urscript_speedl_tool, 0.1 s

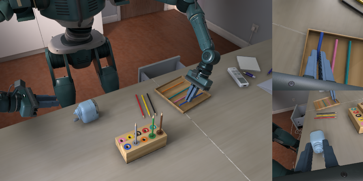R -300 589 630, 76 42 50, 54 1 -84, 22. L 240 724 789, -37 88 -29, -57 3 82, 6. Base. Camera 762, 0 65 76, 100 0 0

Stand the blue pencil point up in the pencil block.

speedl(in_tool([0.000, 0.000, 0.000, 0.00, 0.00, 0.00]), a=5) # right
rq_move(204) # right
speedl(in_tool([0.159, -0.004, 0.013, 0.20, -0.23, 0.63]), a=5) # left
rq_move(255) # left
set_base([0.000, 0.000, 0.00])
